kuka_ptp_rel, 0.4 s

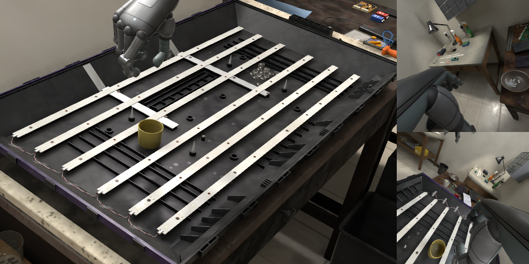R joints -1 65 91 93 -64 -51, 497 -590 181, 0 -1 -100, 71 71 0, 27, tips 20 25 128, 20 87 130, 7 52 88, -12 48 78, -26 46 70. L joints 33 13 97 10 -92 11, 729 265 226, 0 0 -100, -100 0 0, 114, tips 18 13 147, 25 -124 148, 5 -124 149, -15 -125 145, -33 -123 122. Torso joints 880. Camera 589 348 702, -18 -81 -56, -98 13 12

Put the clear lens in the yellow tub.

END
